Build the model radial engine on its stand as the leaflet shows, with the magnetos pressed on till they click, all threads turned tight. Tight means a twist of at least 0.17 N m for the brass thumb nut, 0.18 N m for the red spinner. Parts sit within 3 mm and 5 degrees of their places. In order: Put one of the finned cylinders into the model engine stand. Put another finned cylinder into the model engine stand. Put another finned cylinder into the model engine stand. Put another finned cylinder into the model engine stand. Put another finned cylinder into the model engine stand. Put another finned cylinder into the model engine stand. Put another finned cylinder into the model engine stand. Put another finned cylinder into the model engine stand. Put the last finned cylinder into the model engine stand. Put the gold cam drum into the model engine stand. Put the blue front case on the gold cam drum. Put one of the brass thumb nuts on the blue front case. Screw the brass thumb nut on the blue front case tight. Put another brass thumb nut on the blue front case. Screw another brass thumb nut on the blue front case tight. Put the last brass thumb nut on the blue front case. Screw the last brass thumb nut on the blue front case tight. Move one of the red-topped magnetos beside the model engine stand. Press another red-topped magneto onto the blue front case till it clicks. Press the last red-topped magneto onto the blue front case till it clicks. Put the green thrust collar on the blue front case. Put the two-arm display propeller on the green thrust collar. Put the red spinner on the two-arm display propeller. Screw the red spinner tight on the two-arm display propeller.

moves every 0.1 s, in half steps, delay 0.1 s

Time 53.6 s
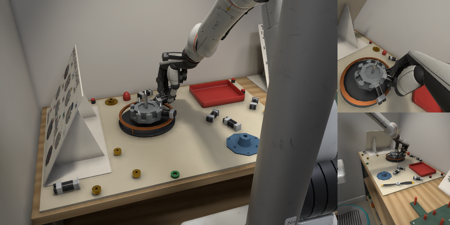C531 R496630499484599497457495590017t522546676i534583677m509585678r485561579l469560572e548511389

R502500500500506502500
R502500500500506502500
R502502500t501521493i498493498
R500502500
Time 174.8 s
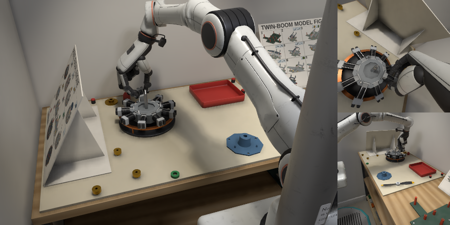C531 R470629509520598510405521479018t521546676i534585678m509587677r486561580l469559573e534547423

R506498500495504516500
R510502502493502518500t505525492i498489496
R508502502493502516500
R506502500496500510500t505524492i498490496m500489495
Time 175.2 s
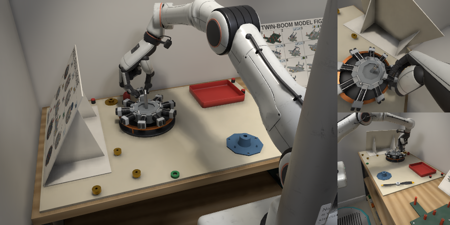C531 R470630510510599506402511481018t520546676i534584678m509587677r486561580l469559573e538546424

R504504498500496504500
R502504500500494500500
R502502500498494500500
R504504500t505525491i498489496m499488495
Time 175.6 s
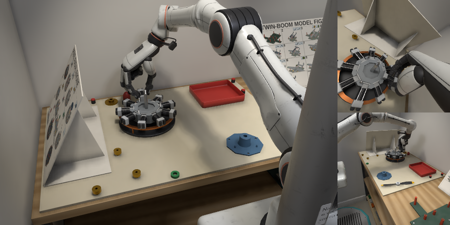C531 R471631510506600504403506478019t521546676i534584677m510587677r486561580l469559573e539548426

R504504500500498500500
R504504500500500502500t504526491i497488496
R504508500500502504500t504527491i497487496
R504512500498502506500m499487495
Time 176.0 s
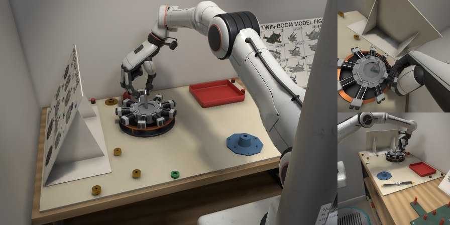C531 R471631510505600503403505476018t521546676i534585677m509587677r486561580l469559573e539550427

R506514500498504506500
R504512500498504504500i498488496
R502508498
Rt504525491m499489495
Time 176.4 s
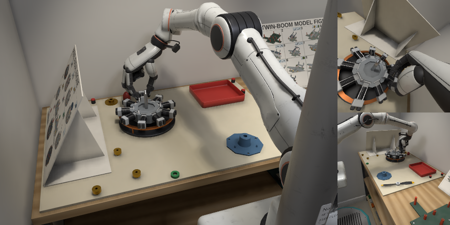C531 R471633510501600501402501479019t521546676i533585678m509587677r486561580l469559573e540551427

hold
Ri498489496
R502504498500500502500
R502510498498500504500
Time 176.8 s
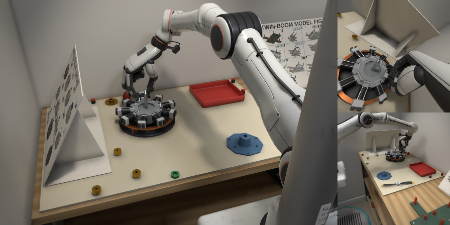C531 R471633510501600501402501479019t521546676i533585677m509586677r486561580l469559573e540550427

R502514498
R500512498498500500500t504527491i499488496
R500514500
R500514500496500500500
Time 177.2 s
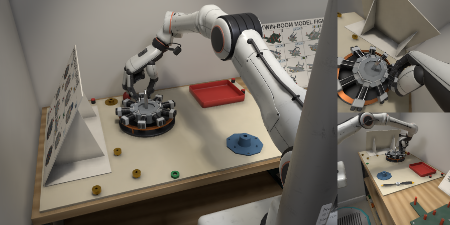C531 R471635510500600500402500478018t521546676i533585677m509586677r486561580l469559573e540552428

hold
hold
R500506498
R500498498
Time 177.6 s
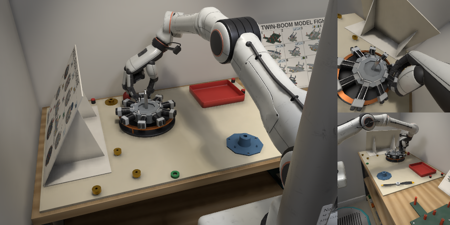C531 R471635511500600498402499478018t522546676i534585677m509586677r486561580l469559573e540554429

R500490496
R500484496
R500478498
R502476498
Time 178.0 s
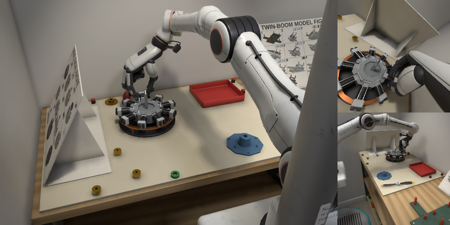C531 R471633510500600498402500478019t521546676i534585677m509586677r486561580l469559573e540553429

R502476498
R502478498
R502480498
R502482498
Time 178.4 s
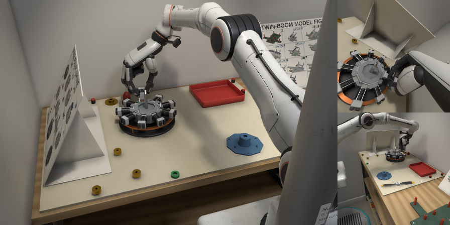C531 R471628510500600498402499478019t522546676i534585678m509586677r486561580l469559573e540552428

R502480498
R502480498
hold
hold
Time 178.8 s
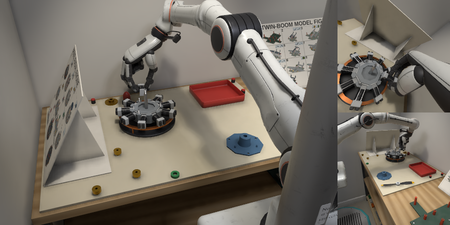C531 R471625510500600498402499478019t522546676i534585678m509586677r486561580l469559573e540551428

hold
R502498498
R504494498
R512482503502504500500
R524472507502508498500
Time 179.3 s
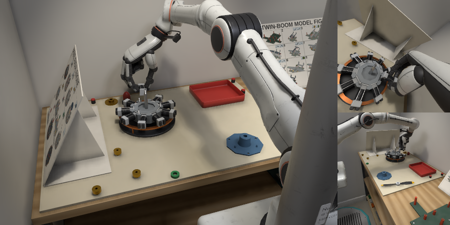C531 R471624510500600498402499478019t522546676i534585678m509586677r486561580l469559573e540551428

R545482516504516498500
R567506527504524496500
R586522536506530494500
R592532540506532494500
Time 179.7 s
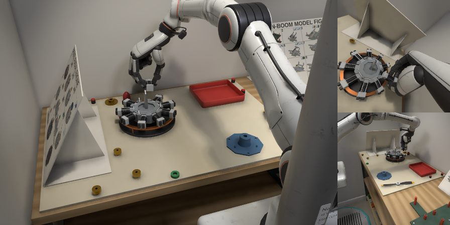C531 R480622514502600500401502490018t522546676i534585678m509586677r486561580l469559573e545544426

R590538538506532494500
R581542534506528494500
R563548527506522494500
R543552518504516496500
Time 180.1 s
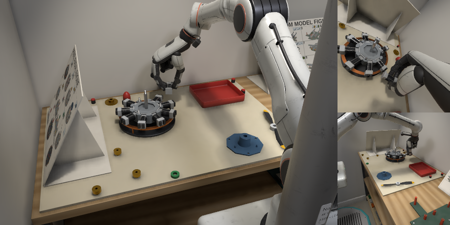C531 R499631523506600503401506514018t522546676i534585678m509586677r486561580l469559573e552539424

R524550509502510498500
R512546503502504498500
R504536498
R502522498
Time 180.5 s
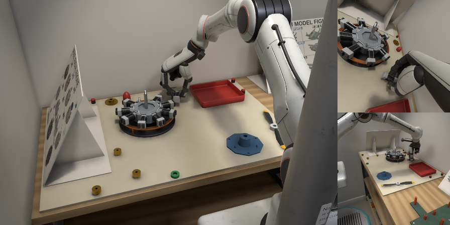C531 R506642526508600503403508522018t522546676i534585678m509586677r486561580l469559573e554541426

R500508500
hold
R500498498
hold
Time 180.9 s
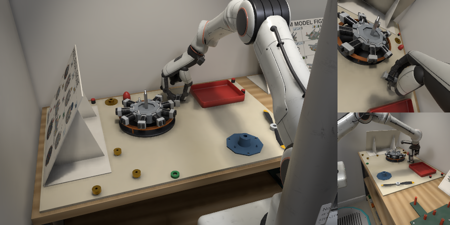C531 R506645526509600504403508522018t522546676i534585678m509586677r486561580l469559573e554542427

Rt502520494i498491497m499492497
Rt501507498i499497499m500497499
Rt500499500i500501500m500501500
Rt500499500
Rt500499500i500502500m500502500
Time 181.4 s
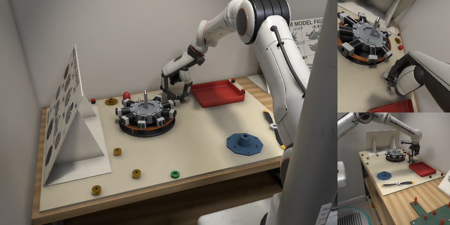C531 R506645526509600504403508522021t522544676i534586678m509587677r486561580l469559573e554542427

Rt500498500i500502500m500502500
Rt500495500i500508500m500506500r500499502l500499502
Rt500491500i500510500m500508500r500496504l500500504
Rt500494500r500497508l500499505
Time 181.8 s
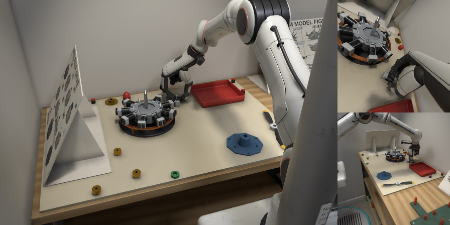C531 R506645526509600504403508522027t522541676i534589678m509591677r486560580l469559573e554542427

Rm500504500r500499506l501499504
R500496498m500502500r500500504l502496505
R500480498t500499501m500501501r500500503l501497505
R502462498r500500503l501498504
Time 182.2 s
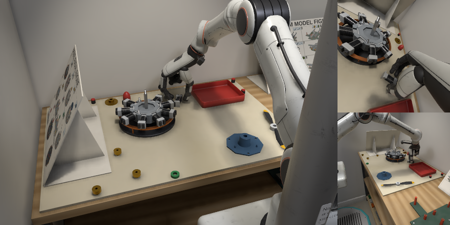C531 R506645526509600504403508522041t522535676i534598678m509598677r486558588l469557579e554542427

R508448502500498502500r500500503
R512448509498498506500r500500503l500500502
R517460513494496508500r500500503l500501502
R519478515494494510500
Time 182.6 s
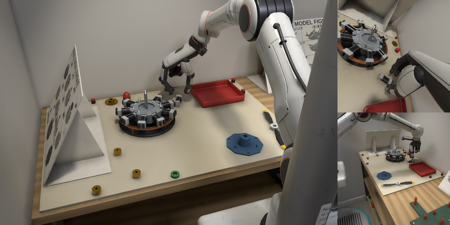C531 R507636527507600504402506521042t521535677i534598678m509598678r486557592l470555583e555540425

R517488513494496510500
R514492509496498508500
R506496504498498504500
hold
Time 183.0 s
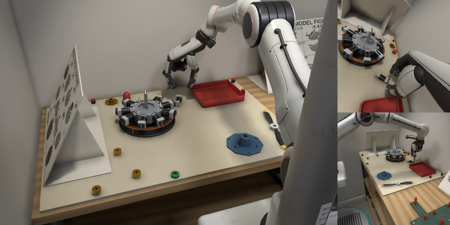C531 R510632530500600500402500518042t521535677i534598678m509598678r486557594l470556585e558545429

hold
hold
R491508488t500502500i500499501m500499500
R483520477500502500500
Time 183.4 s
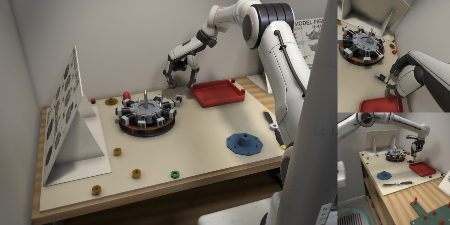C531 R510632530500600499401500517042t521535677i534598678m509598678r486557594l470556585e559546430

R483534479i500499500
R489540485
R494542492
R500534496
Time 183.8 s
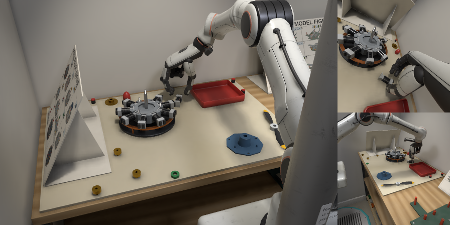C531 R507639527500600499402500518039t522536677i534596678m509597678r486557594l470556585e557544429

R502524498
R500516498
R500508498
hold
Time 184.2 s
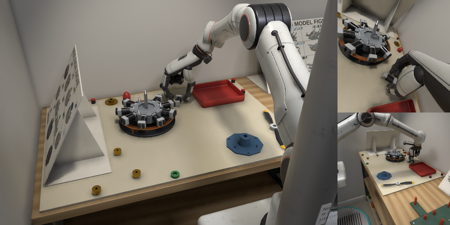C531 R506645526500600499402500518039t522536677i534597678m509597678r486557594l470556585e557546430

hold
hold
Rt500506500i500494500m500494500
Rt500512500i500489500m500488500
Rt500505499i500498499m500498499
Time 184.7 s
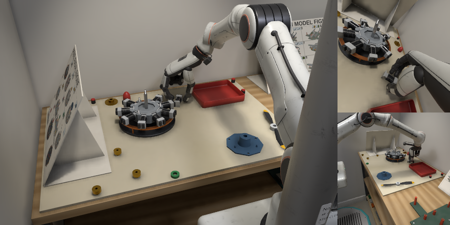C531 R506646526500600499402500518033t522539677i534593678m509594678r486557594l470556585e557546430

Rt501515496i499493498m499493497r500500497l500500497
Rt500505498i500497499m500497499r499500500l501500500
Rt501515496i499490498m499490498r500500498l501500498
Rt502526491i498486496m499486495r500500496l501501496
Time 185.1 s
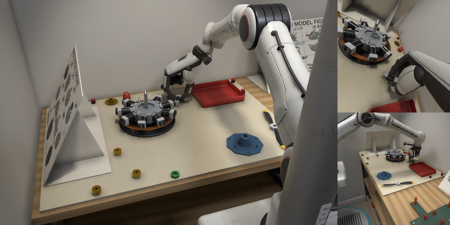C531 R506646526500600499402500518021t522546676i534588677m509589677r486557592l470556584e557546430

Rt503532488i497484495m499484493l501500496
R502486498r500500496l501501496
R502466498r500501496l501501497
R494444496500498498500m499485494r500501496l500501497
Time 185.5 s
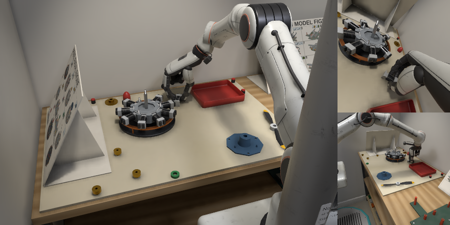C531 R506644526500600499402500518018t522548676i533587677m509587677r486557587l470557579e557546430

R482428491500494496500t503530489i498486495m499486494r500501496l500501497
R461422482500486492500t503528490i498486496r499501496l500501497
R437428471501478488500i498487496r499501496l500501497
R416442460503470484500t503527491m500487495l500501497
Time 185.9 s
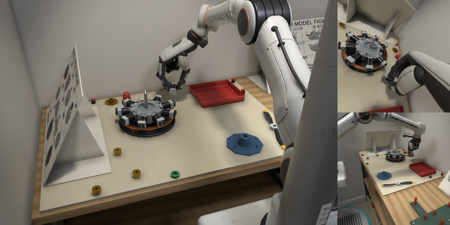C531 R501629524504600500401504510018t522547676i533587678m508587677r486558582l470558575e555542427

R406458456503466482500t502526491r500502498l500501498
R408470456503466484500t502525491i499488496m500488495
R420480460503472486500t502524492r500502499
R433492467505476488500t502523492i499489496
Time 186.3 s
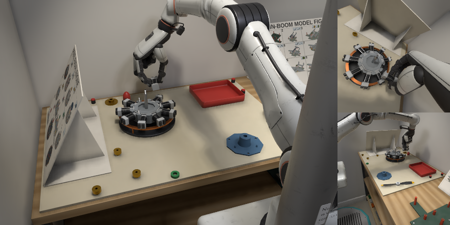C531 R482621515516599505402516486018t522547676i533587678m509588678r486560580l469559572e543545425

R447506474504480492500m499488495
R467516480502488496500t502522493i498490497
R486522489500494498500
R498518496
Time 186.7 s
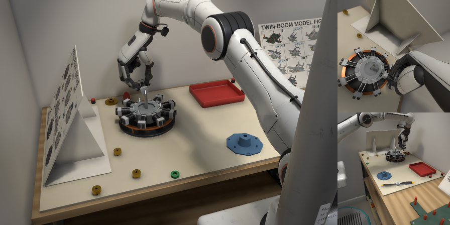C531 R472623511521597510406523475019t522547676i533587678m509587678r486561580l469559572e535550425

hold
hold
hold
Rm500489496
R502502498
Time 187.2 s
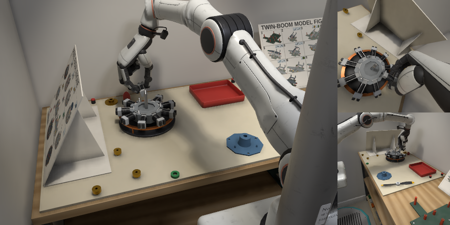C531 R471625511521597510406522474019t522547676i533587678m509587678r486561580l469559572e534551425

R502510500498500500500t502521493
R504516498m499489495
R504516498502500500500
R502510496
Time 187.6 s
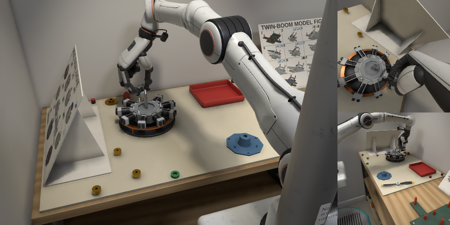C531 R472628511521597509406522474019t522547676i533587678m509587678r486561580l469559572e534552426

R502506496504500502500
R502506496
R504500494
R502500492
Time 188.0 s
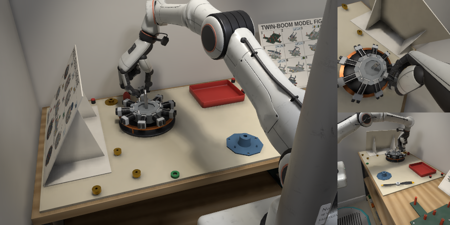C531 R471629510520597511406522475019t522547676i533587678m509587678r486561580l469559572e535549424

hold
R498496496
R496498496
R494498496
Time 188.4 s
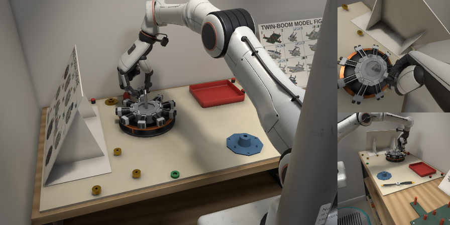C531 R471629509520597511406522475019t522547676i533587678m509587678r486561580l469559572e535548424

R496498498500502504500
R500498498498502510500
R506498500495504514500
R508500502493504516500
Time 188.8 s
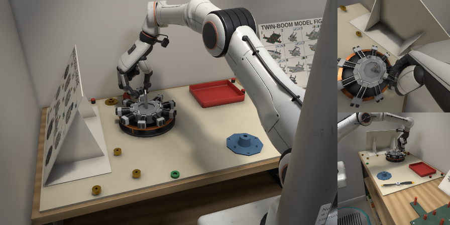C531 R470630509516598510405518475019t520547676i533586677m509588678r486561580l469559572e535547424

R508502500493502518500
R508502500495500514500
R506502500
R502502500500496502500
